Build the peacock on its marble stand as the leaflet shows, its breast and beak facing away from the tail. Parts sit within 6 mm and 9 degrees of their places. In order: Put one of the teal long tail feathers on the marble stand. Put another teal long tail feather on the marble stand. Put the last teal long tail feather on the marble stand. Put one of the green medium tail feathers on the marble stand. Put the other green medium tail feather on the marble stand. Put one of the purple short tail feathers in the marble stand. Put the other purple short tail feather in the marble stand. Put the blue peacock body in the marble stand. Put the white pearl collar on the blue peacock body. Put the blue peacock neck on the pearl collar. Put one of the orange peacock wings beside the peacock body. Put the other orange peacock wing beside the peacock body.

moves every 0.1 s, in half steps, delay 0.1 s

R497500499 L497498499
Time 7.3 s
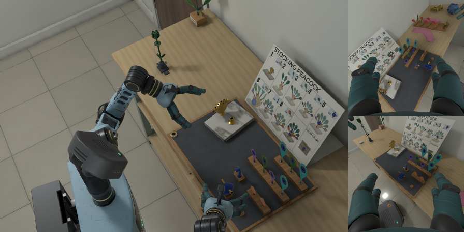C552 R493843431520560577596505472112t519434631i519566631m481566631r481434631e480844319 L471827508580556480459526413112t519566631i519434631m481434631r481566631e387860531

R497496499 L497496499
R497488499e500490500 L497488499e500488500
R499476498e500478500 L497478499e500478500
R499464498e499464498 L499464498e499464498
R497452499e500452500 L497452497e500452500
R497440499e503446501 L497440497e501440504
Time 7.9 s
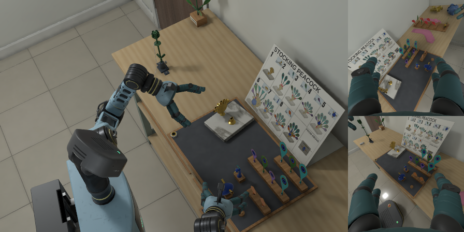C552 R493839431519560577596505472112t519434631i519566631m481566631r481434631e480839320 L471823508580556479459526413112t519566631i519434631m481434631r481566631e387855531

R497432499e506442505 L497432499e502434508
R499436498e503444503 L499436498e502436506
R499438498e503444501 L499438498e501438504
R497444499e500446500 L497444499e500446500
R497444499e500446500 L497444499e500446500
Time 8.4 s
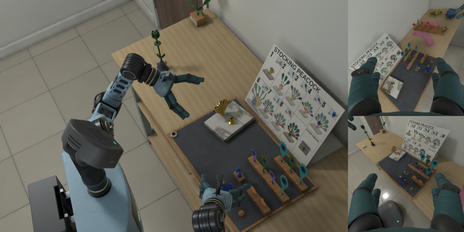C552 R493826431519560577596505472112t519434631i519566631m481566631r481434631e481827320 L471810508580556479459526413112t519566631i519434631m481434631r481566631e387842532

R497444499e500446500 L497444499e500446500
R497444499e500446500 L497442499e501444502
R497446499e500446500 L497446499e500446500
R497448499e497448499 L497448499e499450498
R499444498e500446500 L497444499e500446500
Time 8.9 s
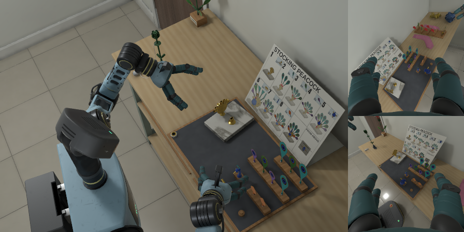C552 R493815431519560577596505472112t519434631i519566631m481566631r481434631e481815320 L471798508580556479459526413112t519566631i519434631m481434631r481566631e387831532

R499446498e499446498 L497446499e500446500
R497446499e500448500 L499446498e500446500
R497446499e500446500 L499446496e500446500
R497444499e500446500 L499442496e500444500
R497442497e500444500 L497442499e500442500
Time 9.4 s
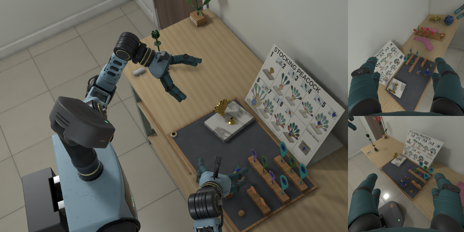C552 R493803431519560577596505472112t519434631i519566631m481566631r481434631e481804320 L471787508580556479459526413112t519566631i519434631m481434631r481566631e387819532

R497444497e500446500 L497442499e500444500
R497444497e500446500 L497444499e500446500
R499450498e497448499 L497448499e499450498
R499458498e494448495 L497458499e497458490
R499470498e494462495 L497470499e498470492
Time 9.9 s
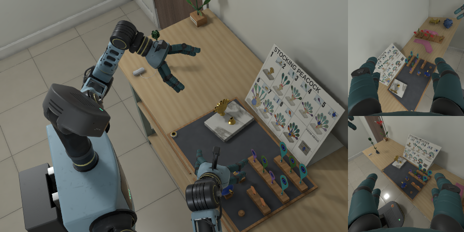C552 R493792431520560577596505472112t519434631i519566631m481566631r481434631e481793320 L471776508580556479459526413112t519566631i519434631m481434631r481566631e387809532

hold
hold
R497496499
hold
hold
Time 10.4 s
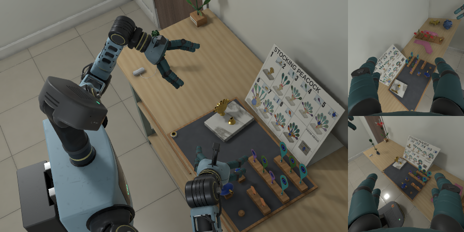C552 R493790431520560577596505472112t519434631i519566631m481566631r481434631e480790319 L471773508580556480459526413112t519566631i519434631m481434631r481566631e387807531

hold
B501500499
L497498497 B507504490
B518509475
B531515457
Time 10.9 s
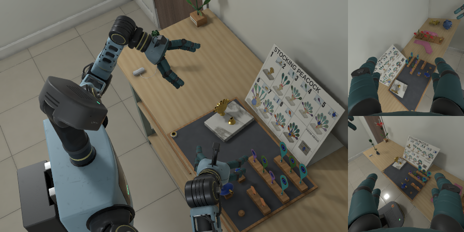C552 R494789429521560577595505470112t519434631i519566631m481566631r481434631e480790319 L473773507580556478458527413112t519566631i519434631m481434631r481566631e394807534

B541519444
B546522437
B547522435
B544520439
B537517449
